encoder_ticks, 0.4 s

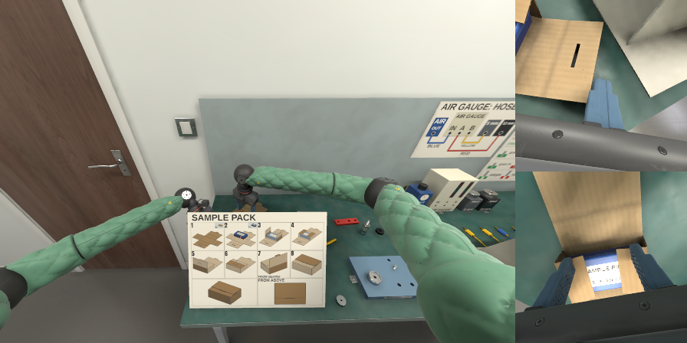R joints 71 33 -83 103 -107 90 111, 742 -49 46, 0 0 -100, -66 -75 0, 69. L joints 55 43 -70 100 -66 81 -85, 645 95 17, -53 -56 -64, -73 68 0, 0. Torso joints 670. Base. Camera 153 -12 650, 83 -13 -54, -15 -99 0
2859,2420,1101,3219,834,3072,3308,69,2669,2540,1246,3189,1292,2975,1083,0,670,0,0,2048

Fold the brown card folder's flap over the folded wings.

2858,2420,1101,3220,834,3071,3308,69,2690,2537,1243,3192,1305,2978,1097,0,669,0,0,2048
